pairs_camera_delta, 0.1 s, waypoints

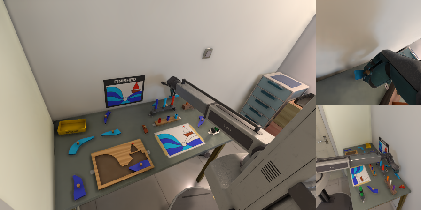R 135 -89 1412, -9 77 64, 50 -52 69, 5, tips 16 37 121, 24 60 122, 6 56 123, -8 29 71, -17 31 63. Base. Camera 851, 14 -77 -62

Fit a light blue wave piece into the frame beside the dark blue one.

position x=+1 y=-3 z=-2 rotation rx=+0.1 ry=-0.5 rz=-0.6 grip=-5 thumb thumb_x=-1 thumb_y=+3 thumb_z=-1 index index_x=-1 index_y=+0 index_z=+0 middle middle_x=+0 middle_y=-3 middle_z=-1 ring ring_x=+0 ring_y=+0 ring_z=-1 little little_x=+1 little_y=+0 little_z=+1 | base forward=+1 left=+0 turn_left=+0.0
